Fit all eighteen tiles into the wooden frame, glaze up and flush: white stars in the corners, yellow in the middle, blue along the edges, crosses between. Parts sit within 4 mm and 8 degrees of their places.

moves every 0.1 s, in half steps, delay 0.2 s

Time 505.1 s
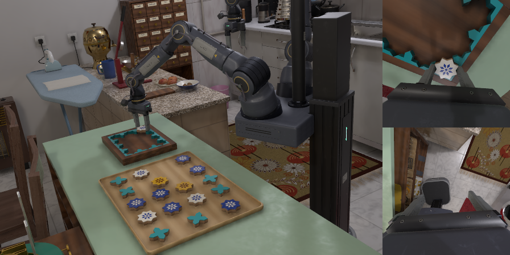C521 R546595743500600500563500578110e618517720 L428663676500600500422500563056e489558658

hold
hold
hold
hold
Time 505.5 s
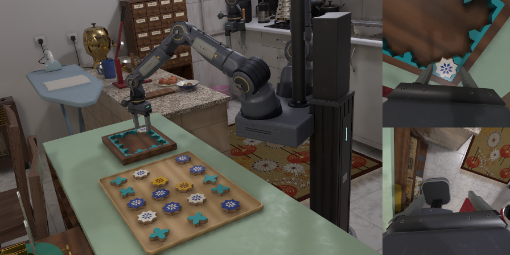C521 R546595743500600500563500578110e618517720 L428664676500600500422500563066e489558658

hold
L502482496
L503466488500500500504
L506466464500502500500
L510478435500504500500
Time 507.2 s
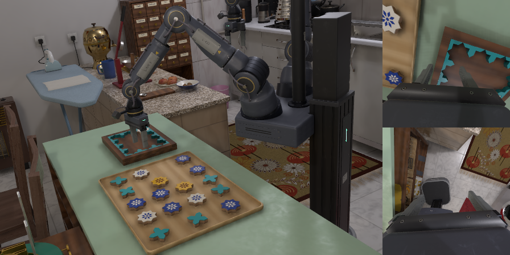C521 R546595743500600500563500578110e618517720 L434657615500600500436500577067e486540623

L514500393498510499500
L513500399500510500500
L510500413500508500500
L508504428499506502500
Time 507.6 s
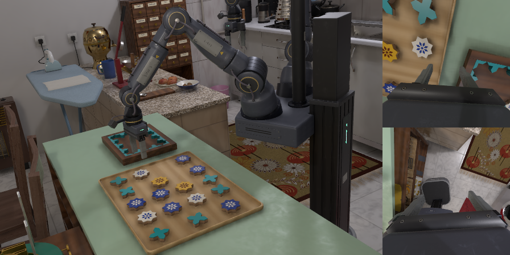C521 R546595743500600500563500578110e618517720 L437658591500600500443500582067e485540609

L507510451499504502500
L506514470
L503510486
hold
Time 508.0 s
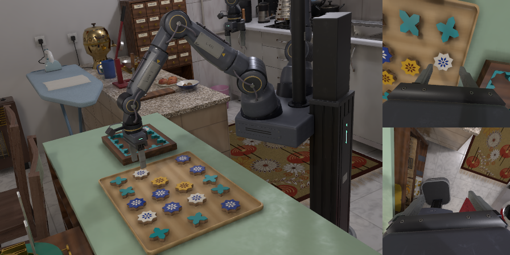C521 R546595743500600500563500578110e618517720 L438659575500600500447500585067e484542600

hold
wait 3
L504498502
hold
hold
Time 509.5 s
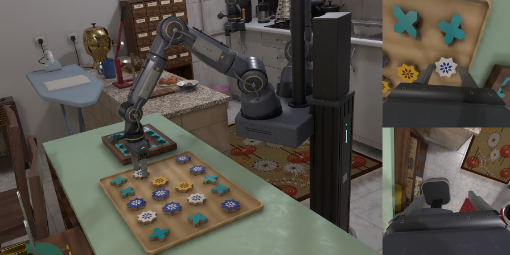C521 R546595743500600500563500578110e618517720 L439666574500600500447500585067e481546599

hold
hold
L503498499500500500496
hold
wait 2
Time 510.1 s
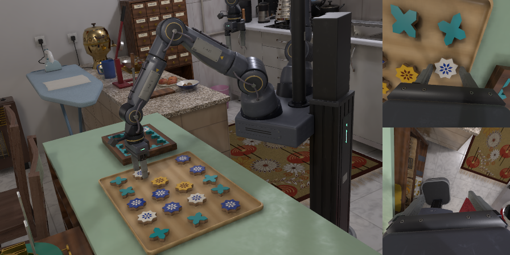C521 R546595743500600500563500578110e618517720 L439668574500600500447500585067e481547598

L502498501500500500496
hold
L502498501500500500496
hold
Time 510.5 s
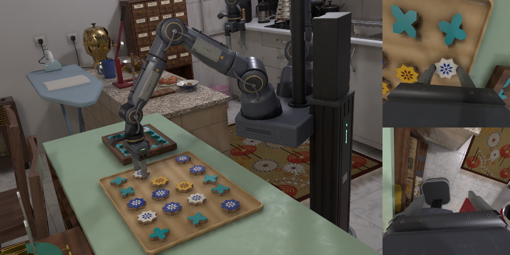C521 R546595743500600500563500578110e618517720 L439668574500600500447500585059e481547598

L502498501500500500496
hold
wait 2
L503480499
L502462501
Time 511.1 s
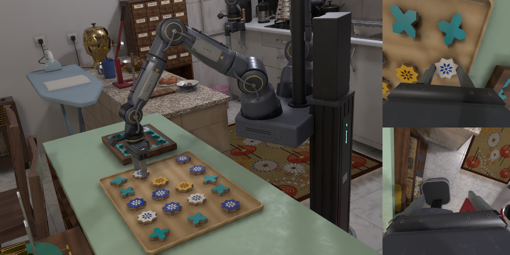C521 R546595743500600500563500578110e618517720 L439668574500600500447500585056e480547599

L497450514500498500500
L490448530500494500500
L474462557500492500500
L465480581500490500500
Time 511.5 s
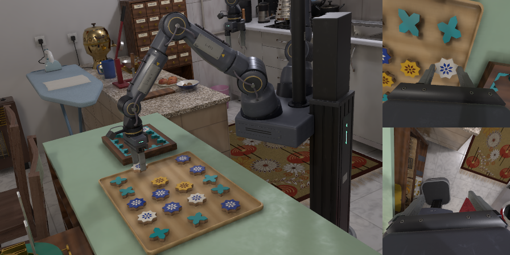C521 R546595743500600500563500578110e618517720 L438660576500600500446500584056e483543600

L458492595500490500500
L455496598500490500500
L457498599500490500500e484522565
L457498599499488502500
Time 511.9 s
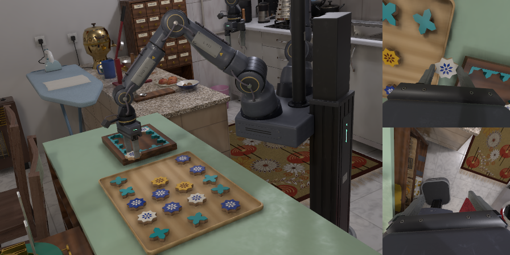C521 R546595743500600500563500578110e618517720 L430656594500600500440500580056e483542610

L458498597501488503500
L458498595502490501500
L455498598500490500500
L454498600500490500500
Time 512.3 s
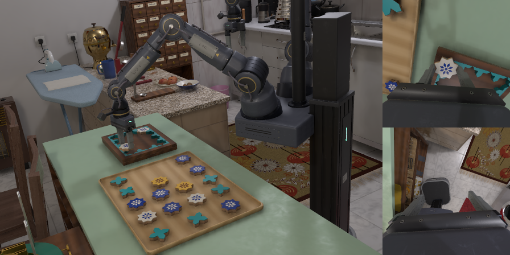C521 R546595743500600500563500578110e618517720 L420656616500600500433500574056e481547623

L457498599502490501500
L458498595502490501500
L459500594499490502500
L460500587499490502500
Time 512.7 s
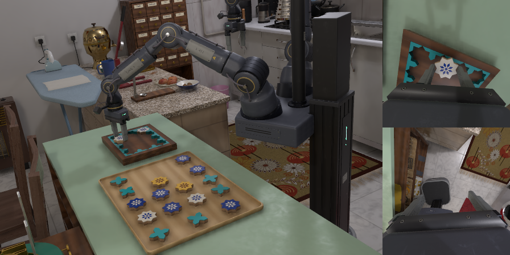C521 R546595743500600500563500578110e618517720 L411656635501600500428501569056e478556634

L467502575502492501500
L474506558502494501500
L483512541
L490514524
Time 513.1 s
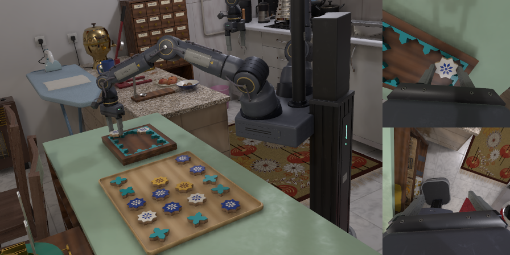C521 R546595743500600500563500578110e618517720 L402657656501600500423501563056e474569642

L495506511
hold
L503498499
hold
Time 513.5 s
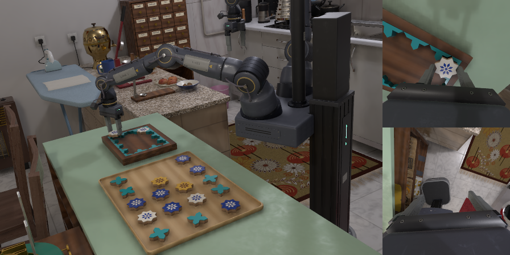C521 R546595743500600500563500578110e618517720 L399659661500600500422500563056e473577644

hold
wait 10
L503504499
L504512502
L504518502
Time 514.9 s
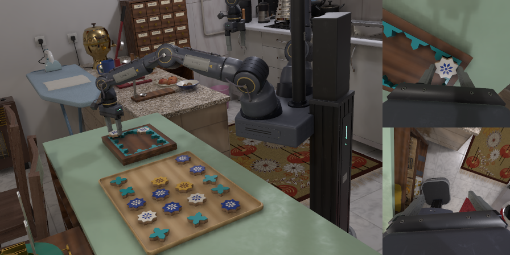C521 R546595743500600500563500578110e618517720 L400659661500600500422500563056e473577644

L502516501
L503512499
L503508499500500500510
L503502499500500500507
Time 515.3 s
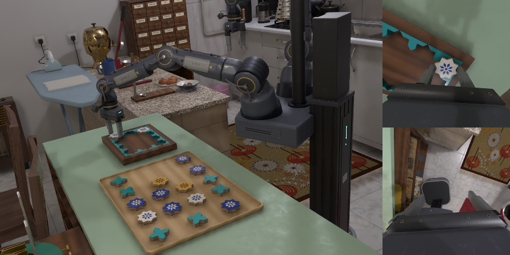C521 R546595743500600500563500578110e618517720 L400663661500600500422500563056e472579644

hold
hold
hold
hold
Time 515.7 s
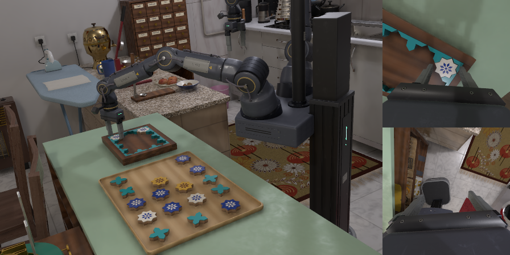C521 R546595743500600500563500578110e618517720 L400664661500600500422500563066e472580644

hold
hold
L503482497
L508468492500500500504
L520466473
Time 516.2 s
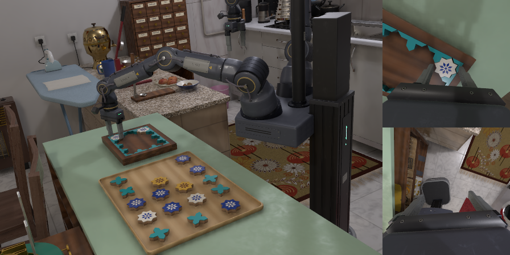C521 R546595743500600500563500578110e618517720 L400664661500600500422501563063e472580644

L533478451500498500500
L546486435
L554492423500498500500e523430481
L559496414500498500500e523436477
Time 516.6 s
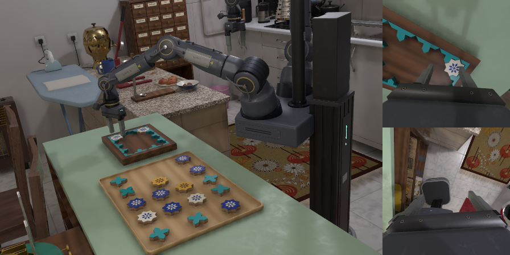C521 R546595743500600500563500578110e618517720 L405658653500600500422500562067e475569643

L560498412500496500500
L561498410
L558498412498498499500
L561498410498496499500
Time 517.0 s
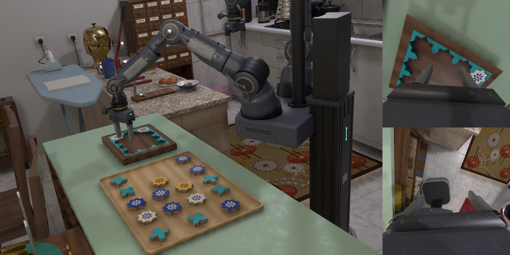C521 R546595743500600500563500578110e618517720 L417658635500600500421499561067e480554637

L560498412
L562498409500496500500
L558498412
L560498412501498498500
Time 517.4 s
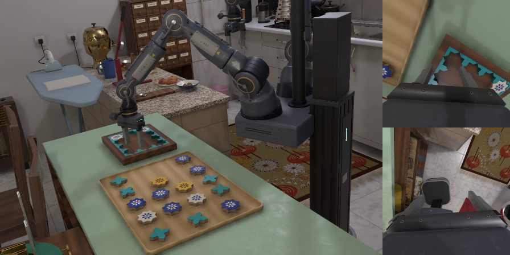C521 R546595743500600500563500578110e618517720 L429658615500600500419500559067e484544627

L559498414501498498500
L560498412498496499500
L561498410
L561498410500498500500
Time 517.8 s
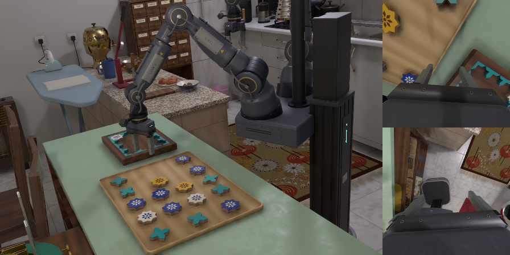C521 R546595743500600500563500578110e618517720 L442657596500600501418500557067e487538615

L558498412500496500500
L557498413
L560500412500498500500
L562500413500498500500
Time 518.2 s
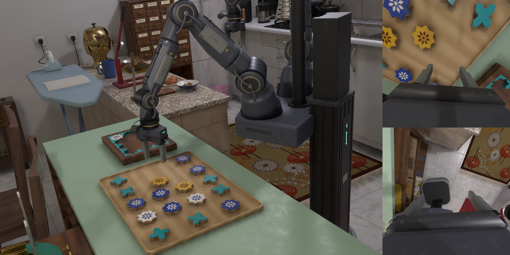C521 R546595743500600500563500578110e618517720 L455657577500600500417500555067e491534603

L559498414500496500500
L557498413
L557498413498498499500
L560498412498496499500
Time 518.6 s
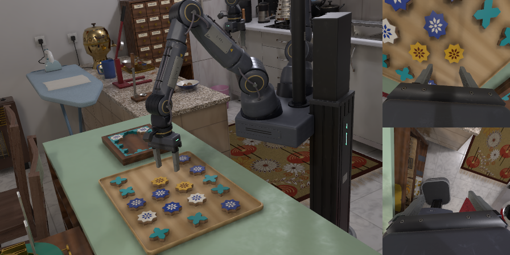C521 R546595743500600500563500578110e618517720 L467657557500600500416500554067e495534592

L559498414500496500500
L556498417
L557500420500498500500
L547502433
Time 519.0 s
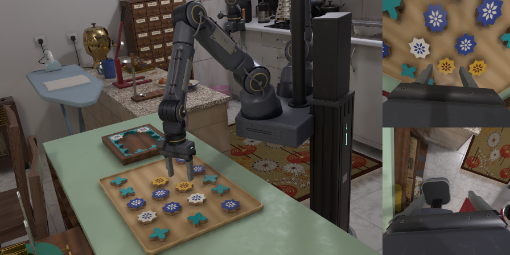C521 R546595743500600500563500578110e618517720 L480657538500600500414500552067e498535582

L537506446500498500500
L526510463
L518512477
L509506489
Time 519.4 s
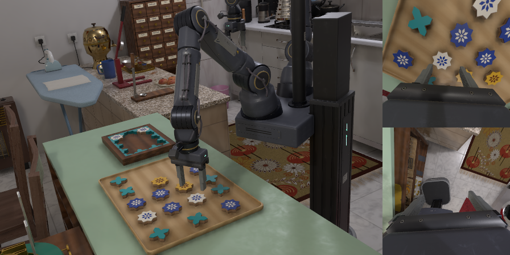C521 R546595743500600500563500578110e618517720 L489659524500600500414500551067e500539573

hold
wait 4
L501500503
hold
hold
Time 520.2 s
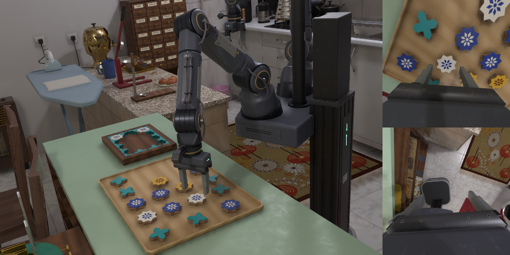C521 R546595743500600500563500578110e618517720 L490660522500600500414500551067e499541571

hold
L501514503
L500530504500498500500
L501532503
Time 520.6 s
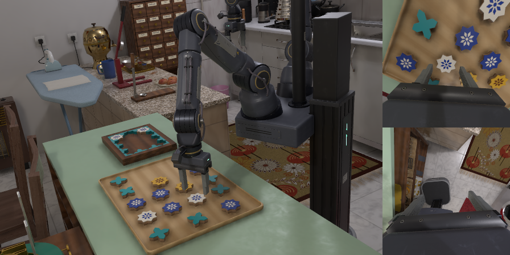C521 R546595743500600500563500578110e618517720 L490661523500600500414500551067e499541571

L502524501
L503514499
L503506499
hold
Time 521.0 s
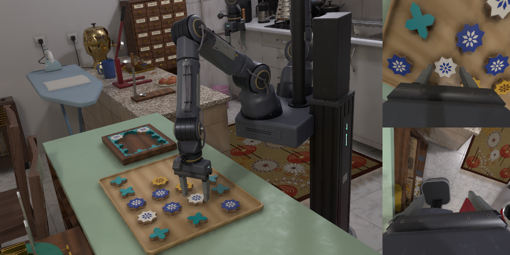C521 R546595743500600500563500578110e618517720 L490667523500600500413500550067e497545568

hold
L502498501499500502496
hold
L502498501500500500500
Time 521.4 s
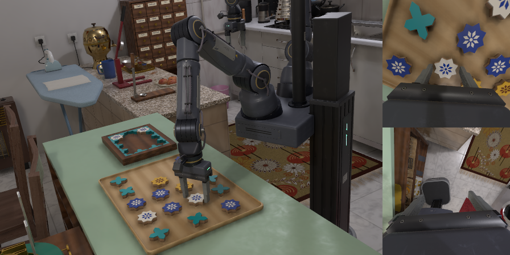C521 R546595743500600500563500578110e618517720 L490668523500600500413500550067e497545568

L502498501500500500496
hold
L502500501500500500496
hold
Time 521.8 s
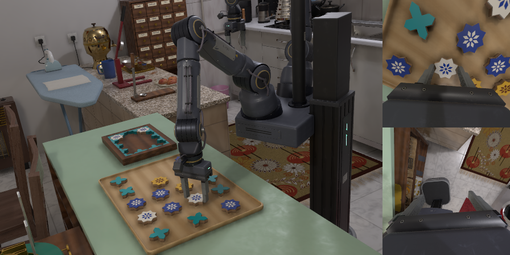C521 R546595743500600500563500578110e618517720 L490668523500600500413500550059e497545568

L502500501500500500496
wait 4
L502482501
L501464503
L497450512
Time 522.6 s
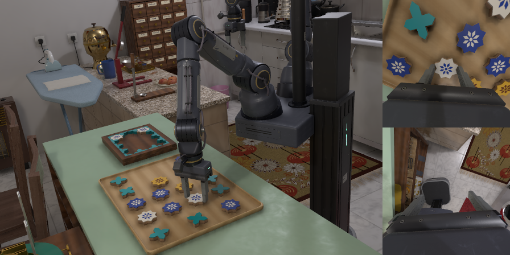C521 R546595743500600500563500578110e618517720 L490667523500600500413500550056e497545568

L493448527500502500500
L480460559500504500500
L471478585500504500500
L466492598500504500500
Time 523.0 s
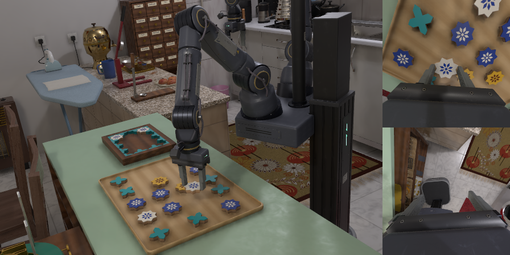C521 R546595743500600500563500578110e618517720 L488657527500600500414500551056e500538573

L465498600500504500500
L464498602500504500500
L466498603500504500500
L466498598502504501500
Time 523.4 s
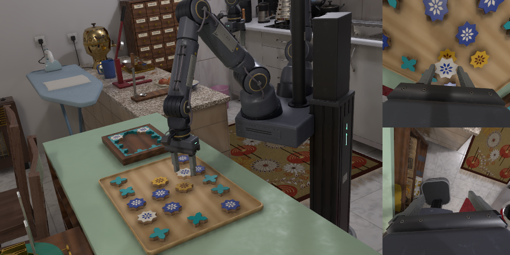C521 R546595743500600500563500578110e618517720 L480656549500600500416500554056e501532584

L465498600502504501500e489490552
L464498604500504500500e487494557
L464498602500504500500
L467500601502504501500
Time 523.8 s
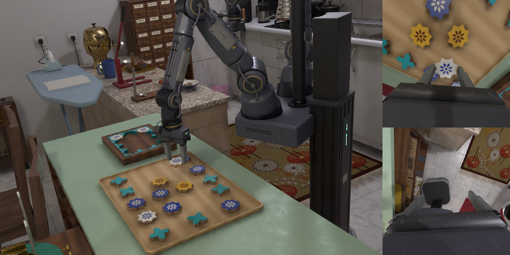C521 R546595743500600500563500578110e618517720 L473656571500600500417500556056e500528594

L467498601502504501500
L466498598500504500500
L464498602500504500500
L465498600502504501500
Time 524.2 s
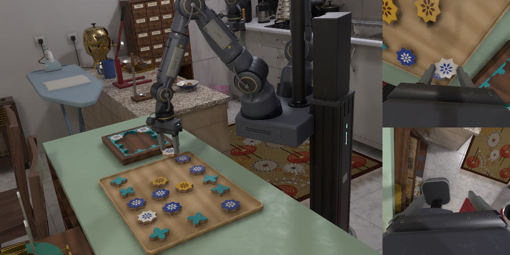C521 R546595743500600500563500578110e618517720 L465656594500600500419500558056e498528607

L464498602502504501500
L467500595500504500500
L469500591500504500500
L472502577502504501500
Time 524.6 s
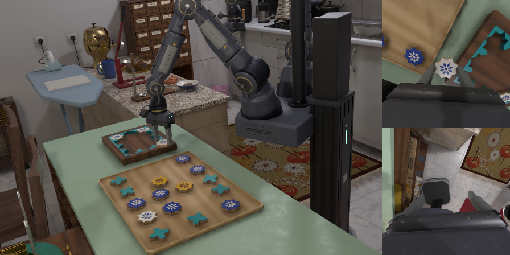C521 R546595743500600500563500578110e618517720 L457656616500600500421500561056e497530621

L478506564
L485510541
L492512525
L498508510
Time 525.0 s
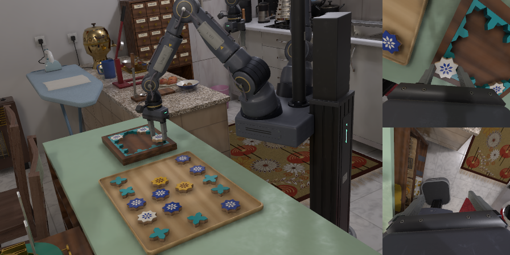C521 R546595743500600500563500578110e618517720 L451657632500600500422500562056e495533632

L501502503
hold
hold
hold
hold
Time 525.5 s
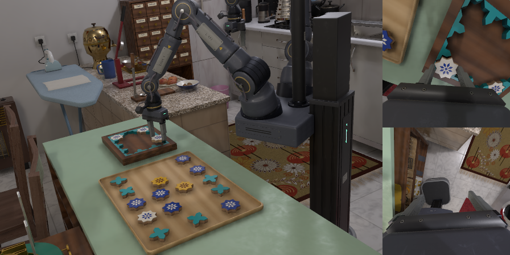C521 R546595743500600500563500578110e618517720 L451659634500600500422500562056e494535634

L501498498
hold
L501498498
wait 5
L504500500499502502500
L506502502499504502500
L504506502
L503512499
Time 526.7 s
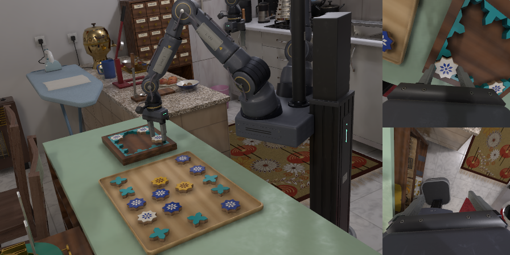C521 R546595743500600500563500578110e618517720 L451659634500600500423500563056e494535634

L503516499
L503516499
L501512498
L501508498500500500510
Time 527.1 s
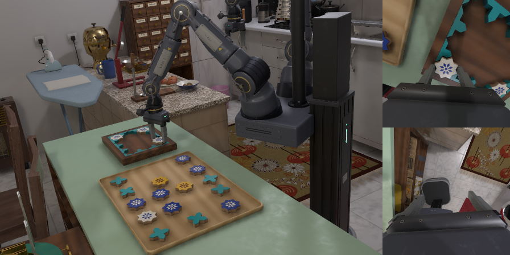C521 R546595743500600500563500578110e618517720 L451662634500600500423500564056e493537635

L502502501500500500507
L502500501
hold
hold
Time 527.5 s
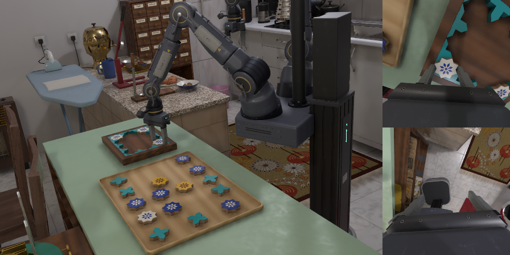C521 R546595743500600500563500578110e618517720 L451664634500600500423500564056e491538635

hold
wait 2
L502484496
L502468490500500500504
L502468468
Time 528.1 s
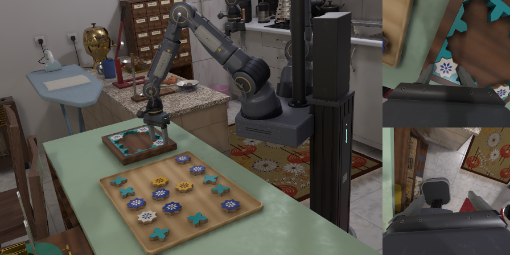C521 R546595743500600500563500578110e618517720 L451664634500600500423500564063e491538635

L502476442
L503486419
L503494404500498500500
L504498396
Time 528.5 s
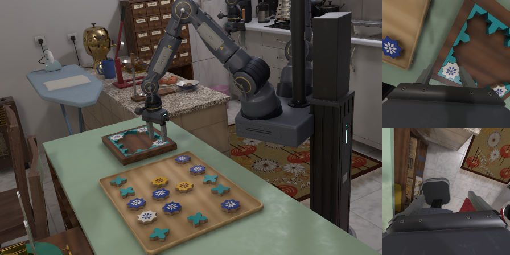C521 R546595743500600500563500578110e618517720 L451658625500600500423500564067e494534630

L503498393
L503498393500498500500
L504498396
L504498396
